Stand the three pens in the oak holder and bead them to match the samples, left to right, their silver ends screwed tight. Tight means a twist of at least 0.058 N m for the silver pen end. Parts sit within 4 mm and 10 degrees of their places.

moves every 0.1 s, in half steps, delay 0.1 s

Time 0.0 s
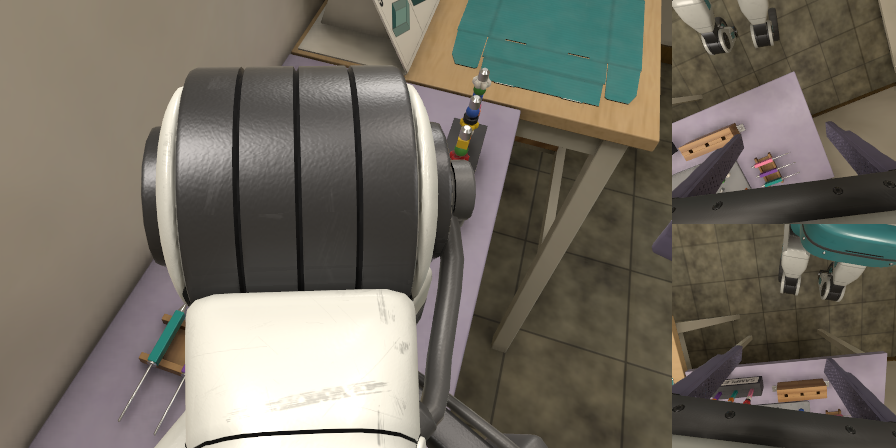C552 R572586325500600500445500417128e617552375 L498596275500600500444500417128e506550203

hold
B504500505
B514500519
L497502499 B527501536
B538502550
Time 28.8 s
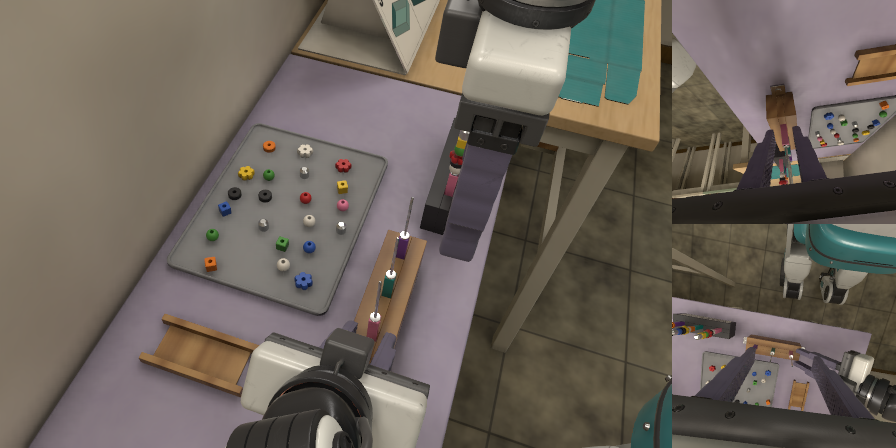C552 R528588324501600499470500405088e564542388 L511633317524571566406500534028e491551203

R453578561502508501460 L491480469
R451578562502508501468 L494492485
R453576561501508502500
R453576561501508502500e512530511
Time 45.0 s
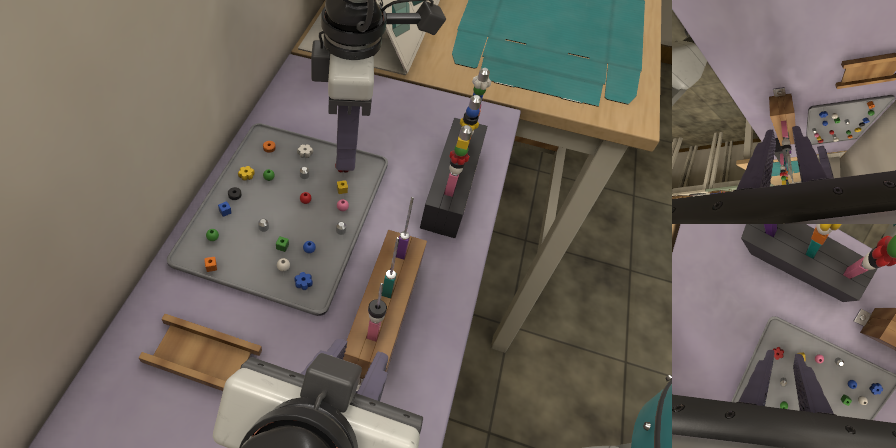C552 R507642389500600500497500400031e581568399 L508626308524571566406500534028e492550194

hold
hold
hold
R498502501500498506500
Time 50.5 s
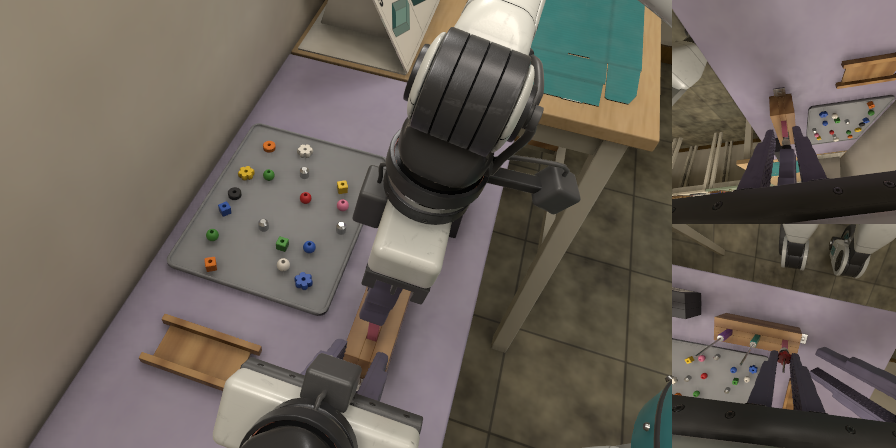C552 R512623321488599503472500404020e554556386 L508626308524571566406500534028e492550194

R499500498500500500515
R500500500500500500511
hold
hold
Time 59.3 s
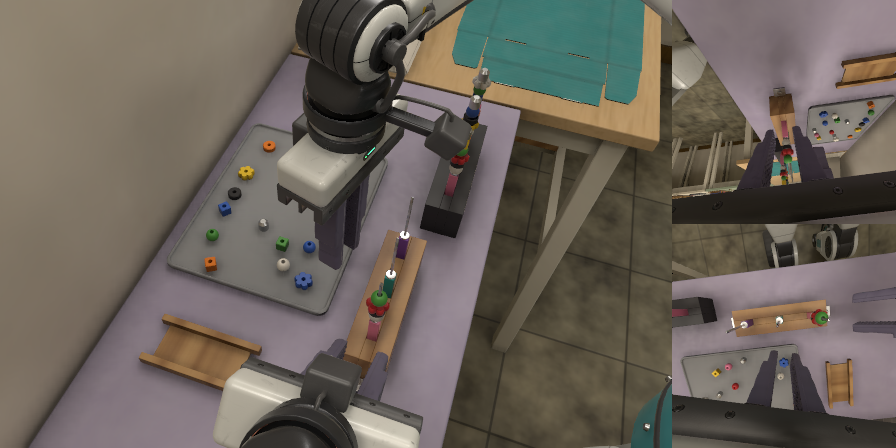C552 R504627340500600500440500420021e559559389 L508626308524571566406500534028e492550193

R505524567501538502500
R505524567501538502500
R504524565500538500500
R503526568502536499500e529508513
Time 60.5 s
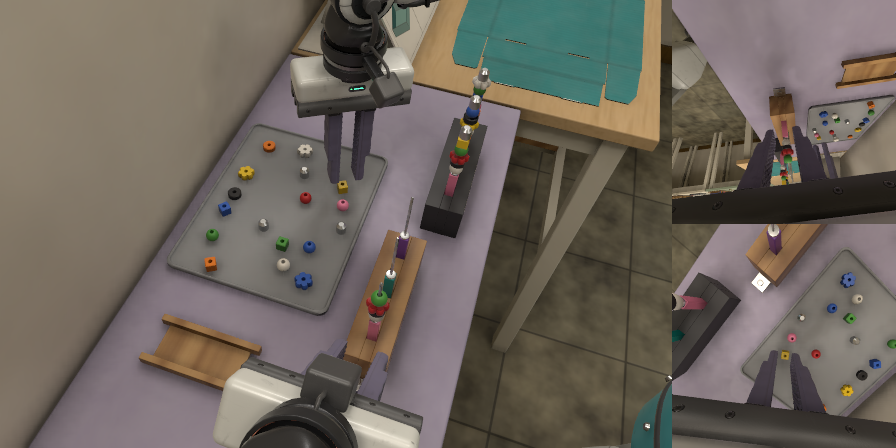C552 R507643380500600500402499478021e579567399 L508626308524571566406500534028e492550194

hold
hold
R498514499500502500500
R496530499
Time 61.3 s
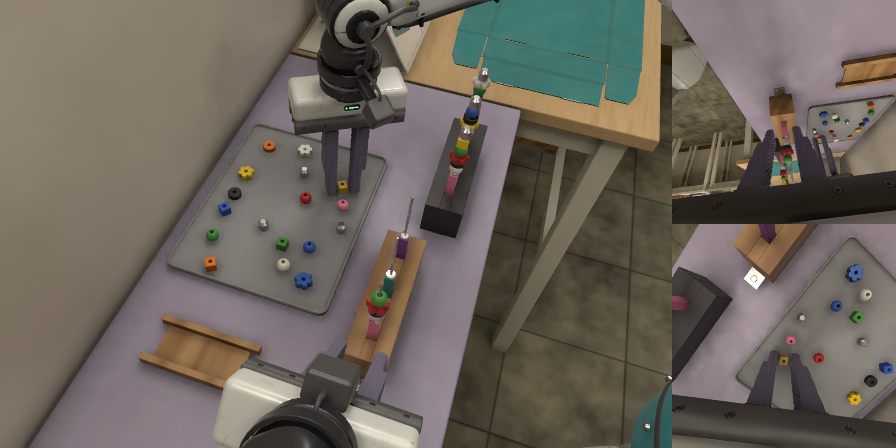C552 R506650380500600500402500480021e578569398 L508626308524571566406500534028e492550194

hold
R500498500500500500479
hold
hold
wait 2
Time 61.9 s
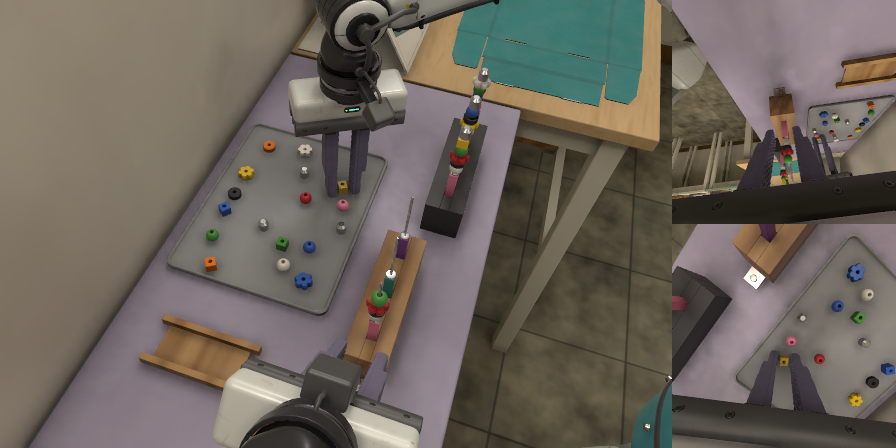C552 R506650380500600500402500480013e578569398 L508626308524571566406500534028e492550194

hold
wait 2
R499484498
R500466494500498500500
R504446478500486500500
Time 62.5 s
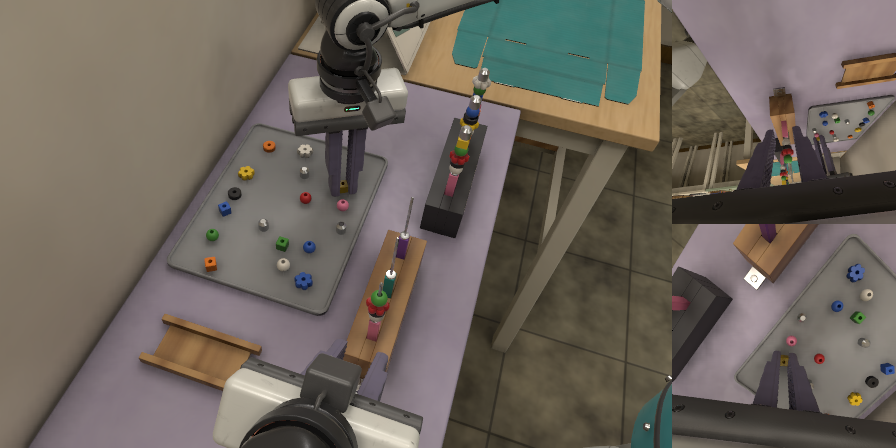C552 R506648380500600500402500480012e578569398 L508626308524571566406501534028e492550194

R505434459500472500500
R505436446500466500500e488472495
R508444440499464498500
R508450440499464498500
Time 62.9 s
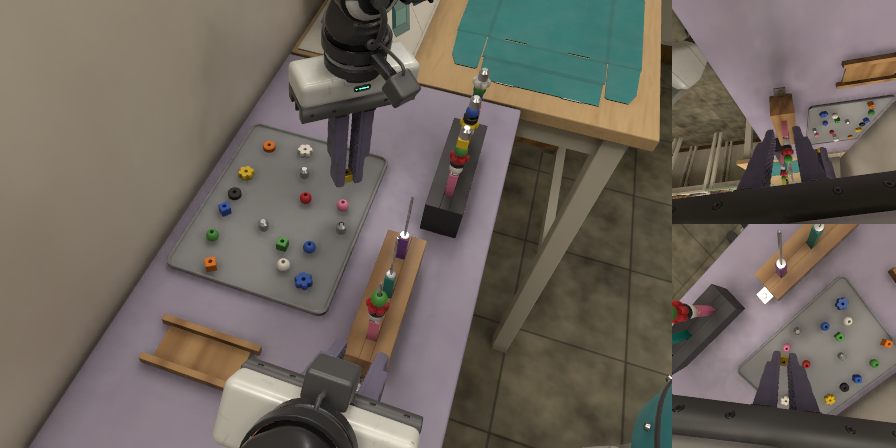C552 R507635372499600500407499463012e578564398 L508626308524571566406501534028e492550194

R506454440499464498500
R506456442500462500500
R508458441498462501500
R508462440498464499500
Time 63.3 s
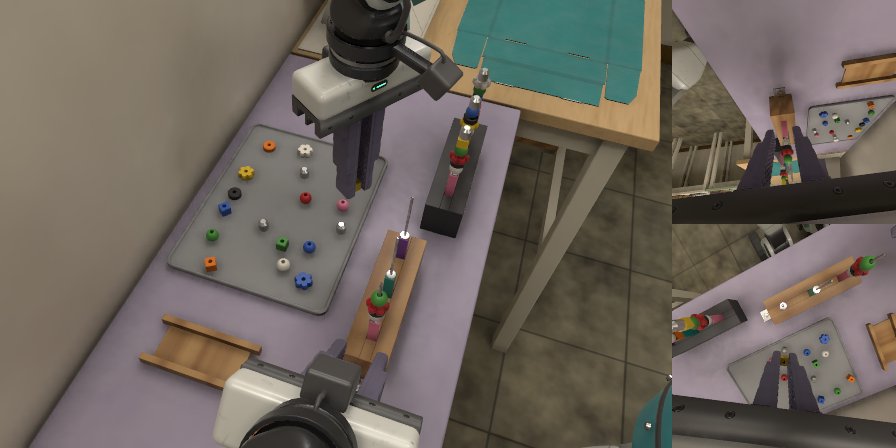C552 R508626361500600501419500441012e573560397 L508626308524571566406501534028e492550194

R505464438499464498500
R507466438500462500500
R506464436500462500500e470476482
R508464435500464500500e466472476
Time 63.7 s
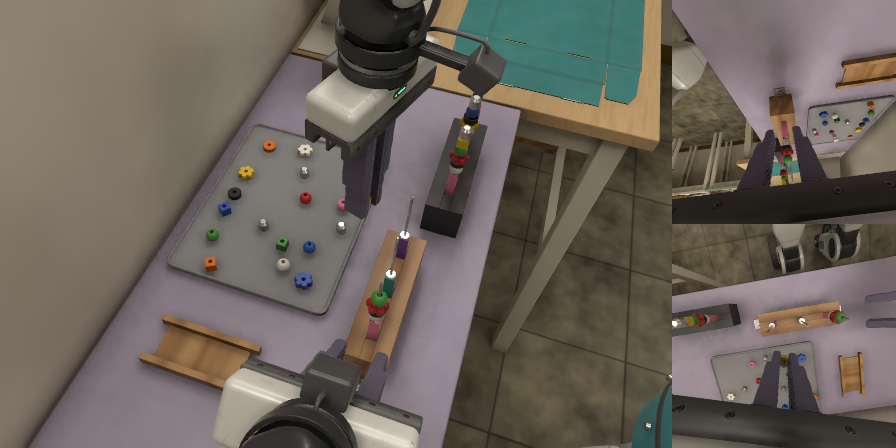C552 R510616345500600500442500418012e567557394 L508626308524571566406501534028e492550194

R507466431500464500500e463476473
R508466427498464499500e460478470
R508468427498466499500
R506474442500476500500
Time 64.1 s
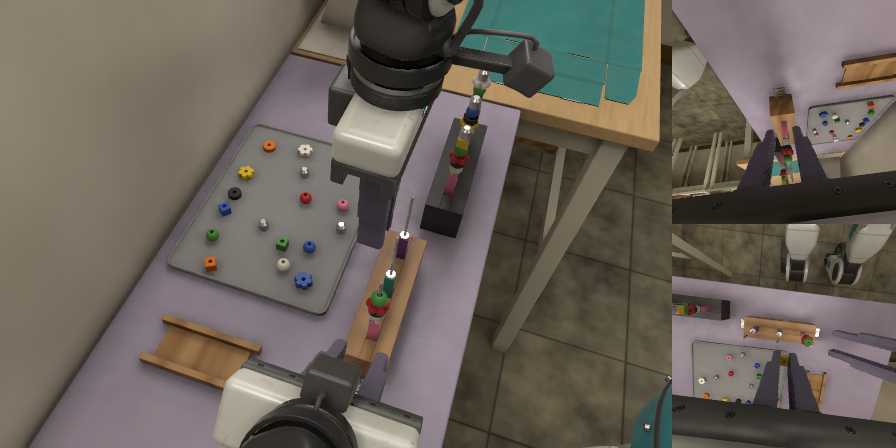C552 R512609330500600500467500406012e559551388 L508626308524571566406500534028e492550194

R505484459500488500500
R503492480
R501498496498498501500
R500500500
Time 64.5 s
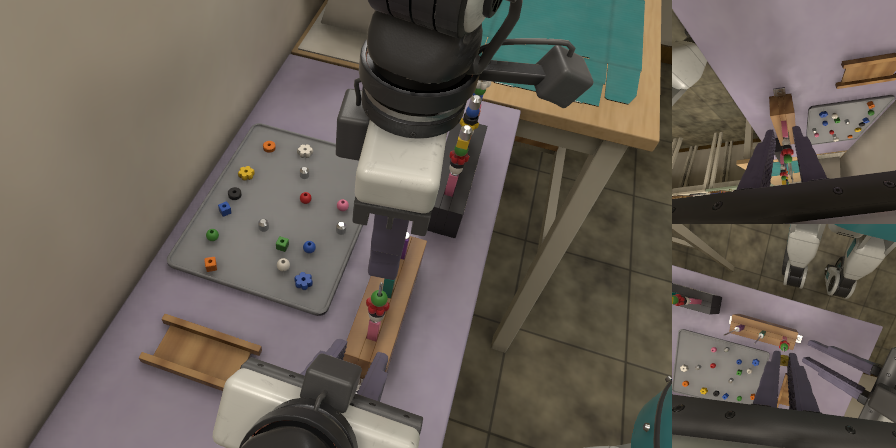C552 R513605321500600500479500402012e553548383 L508626308524571566406500534028e492550194

hold
R500502500
R500512500
R500524500
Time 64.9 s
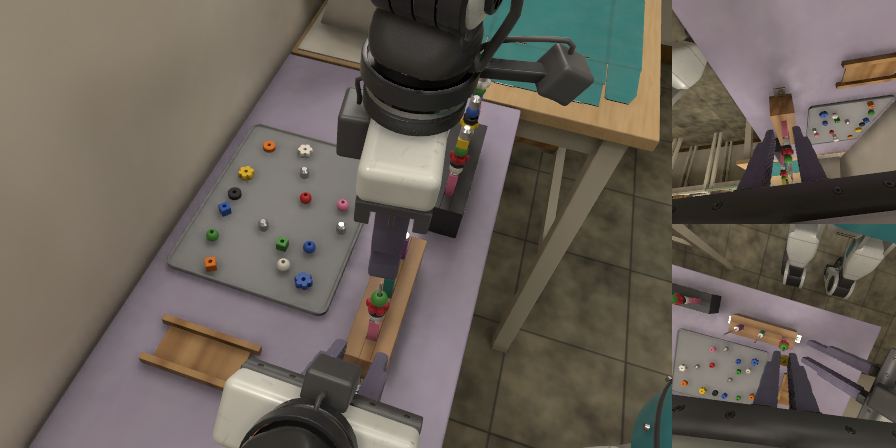C552 R513605321499600500479500402012e554548383 L508626308524571566406500534028e492550194

R500534500
R500538500
R501532502
R502526499
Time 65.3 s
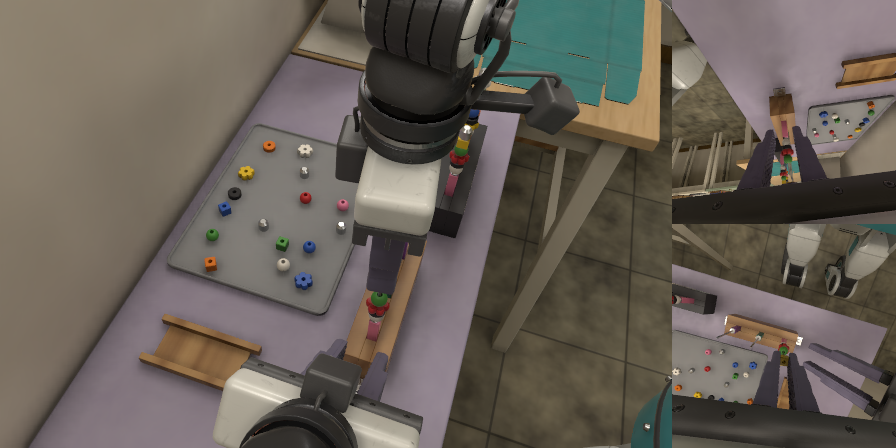C552 R513611321500600500479500402012e553552384 L508626308524571566406500534028e492550193

R500524500
R500524500
R500516500
hold
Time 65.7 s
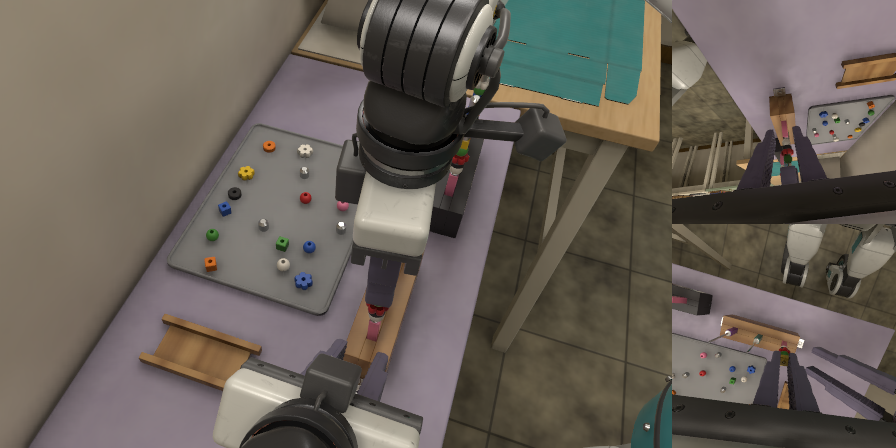C552 R513617321500600500479500402012e553554384 L508626308524571566406500534028e492550193

hold
R502498499500500500515
R502498499500500500509
R500500500
hold
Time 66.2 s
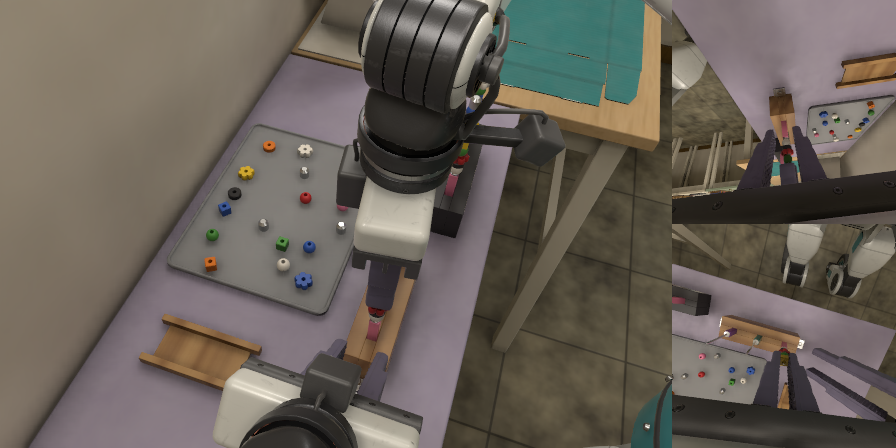C552 R513618321499600500479500402012e553555384 L508626308524571566406500534028e492550193

hold
hold
R498500501
R484500503e494494493
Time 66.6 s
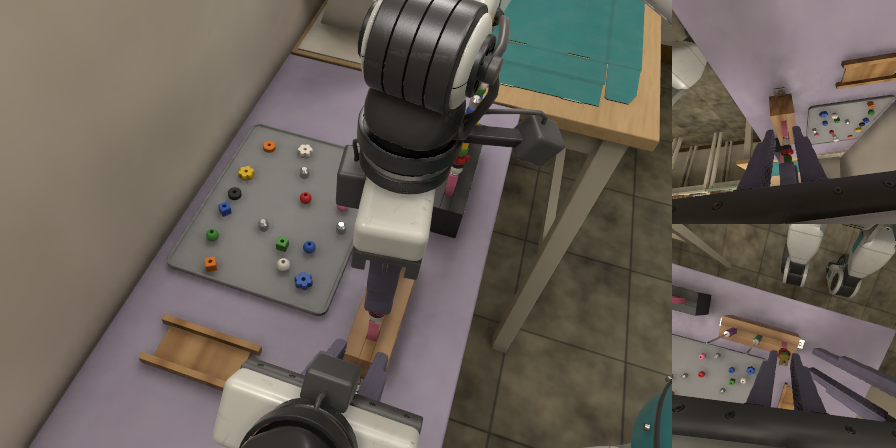C552 R513618321499600500479500402021e553555385 L508626308524571566406500534028e492550193

R467500507e488494489
R440502517500502500500e484502488
R424510532500504500500e482510487
R432526553500506500500e493516498
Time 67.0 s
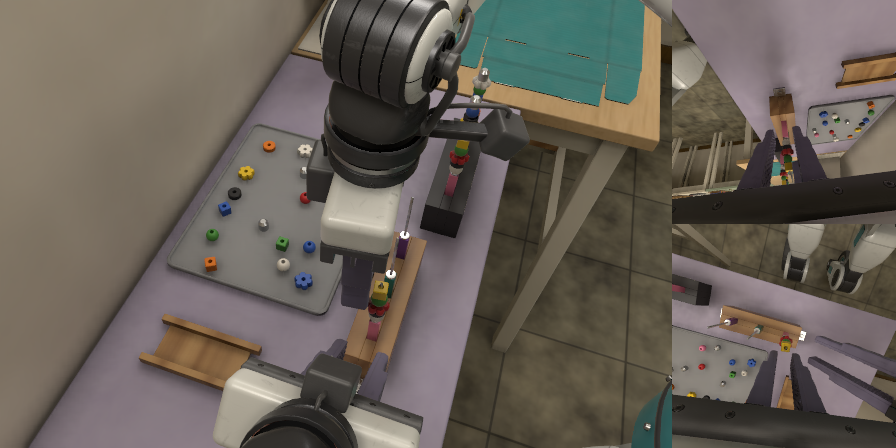C552 R505618322500600500479500402021e551554383 L508626308524571566406500534028e492550194

R448542573500508500500
R459548582501508502500
R462550586501508502500
R462550584501508502500
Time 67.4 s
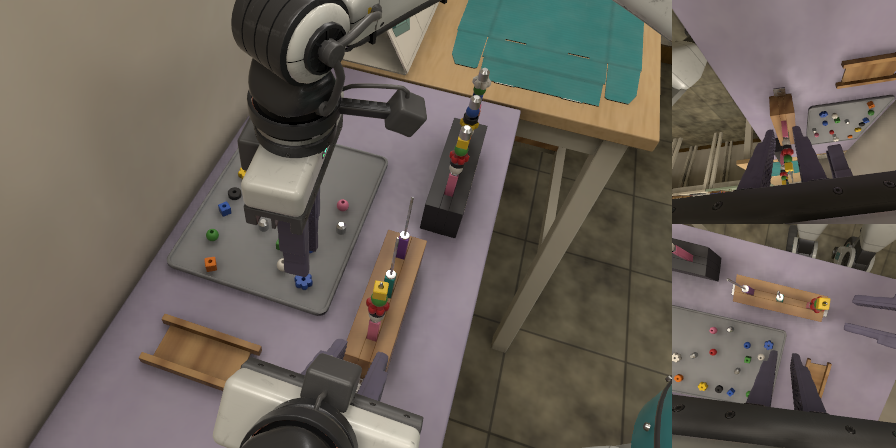C552 R493626337501600499474500404021e551559384 L508626308524571566406500534028e492550194

R464550583502508501500
R463548581502508501500
R465544575501506502500
R474534555501504502500
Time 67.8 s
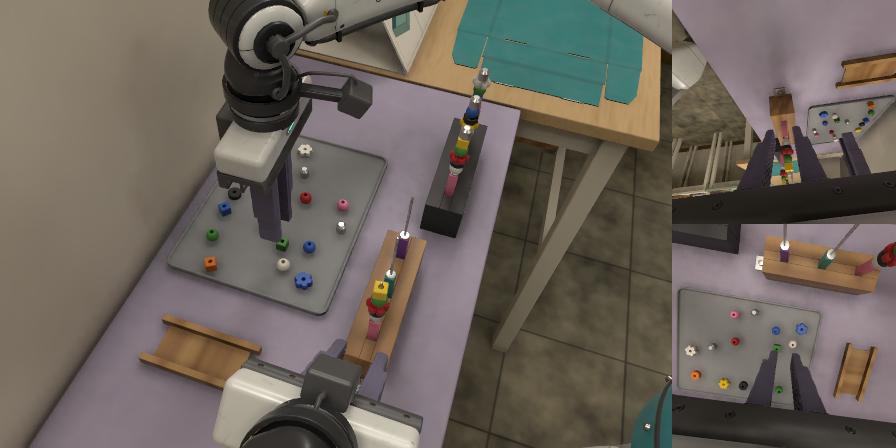C552 R486635353501600500469500405021e553565386 L508626308524571566406500534028e492550194

R485520535
R492508517
hold
hold
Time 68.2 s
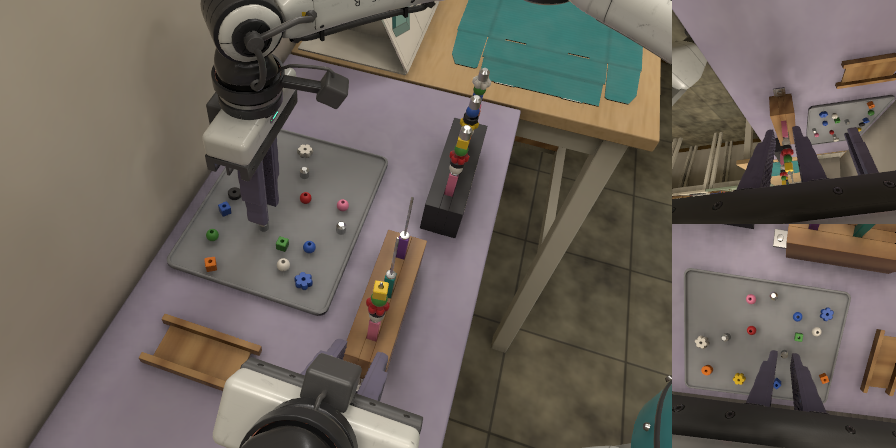C552 R481642364500600500466500406021e553568386 L508626308524571566406500534028e492550194

hold
hold
R498516499
R496530499
R498536499
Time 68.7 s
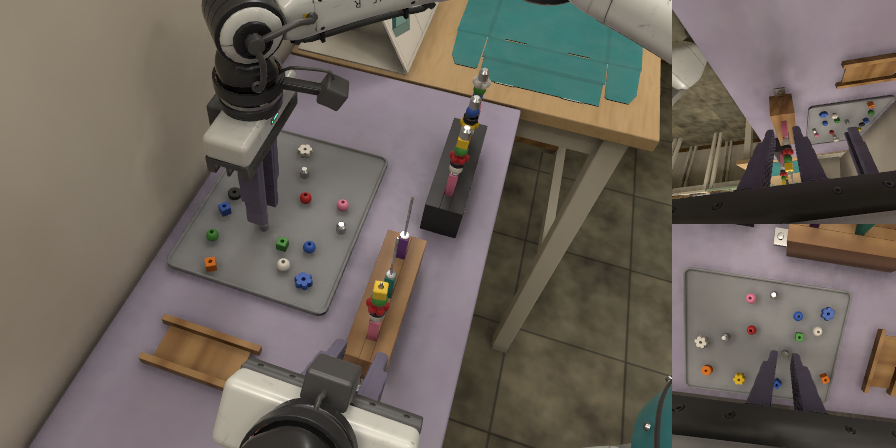C552 R481643364500600500466500406021e552568386 L508626308524571566406500534028e492550194

R498530501
R500518500
hold
hold
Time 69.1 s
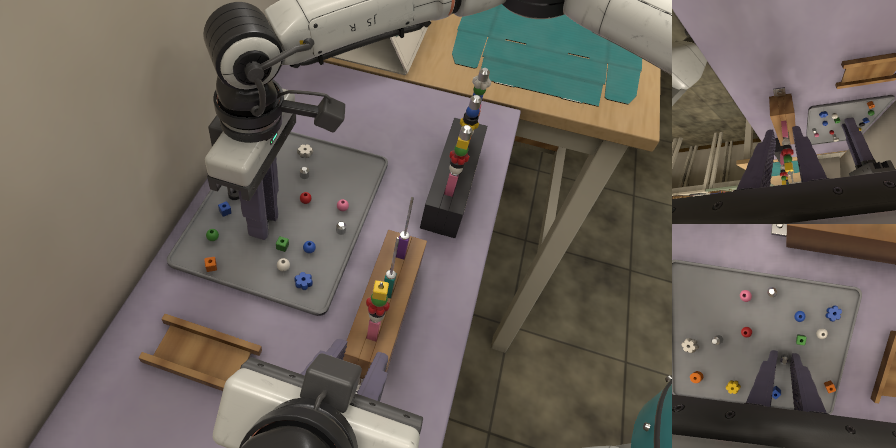C552 R480649364500600500466500406021e552571385 L508626308524571566406500534028e492550194

R500500500500500500479
R500500500
hold
hold
hold
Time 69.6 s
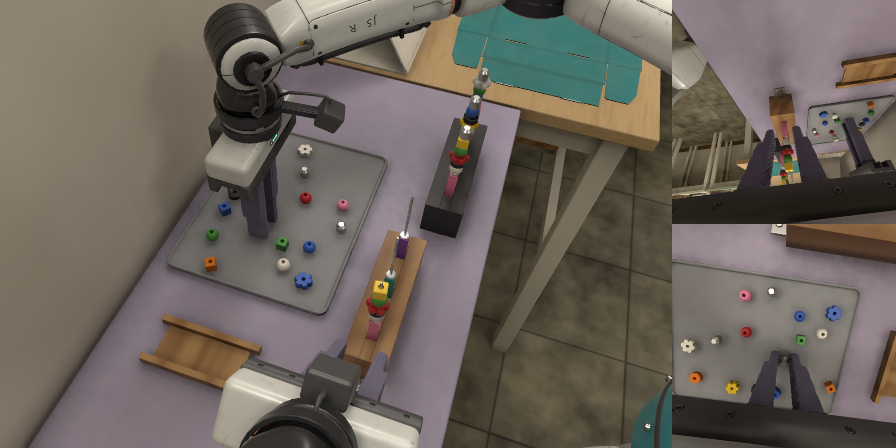C552 R480649364500600500466500406012e552571385 L508626308524571566406500534028e492550194

hold
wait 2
R500486500
R503468497
R513448482
